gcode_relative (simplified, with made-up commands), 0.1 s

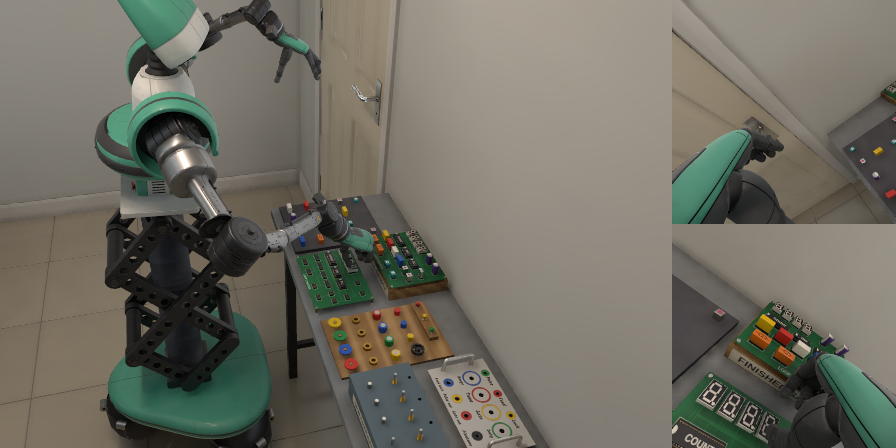R 465 -233 37, 4 7 -100, 100 1 4, 19, tips 15 23 124, 15 71 125, 7 43 74, -10 40 65, -21 38 58. L 399 201 390, 0 0 -100, -100 0 0, 96, tips 15 12 123, 21 -106 124, 4 -106 125, -13 -107 122, -28 -104 102. Base. Camera 30 -1479 1119, 23 77 -59, 96 -27 2

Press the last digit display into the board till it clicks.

T1 G91 G1 X2.7 Y-0.2 Z-0.8 A0.0 B0.0 C0.0 S18.6
T1 M100 (little) -0.4 1.2 1.1
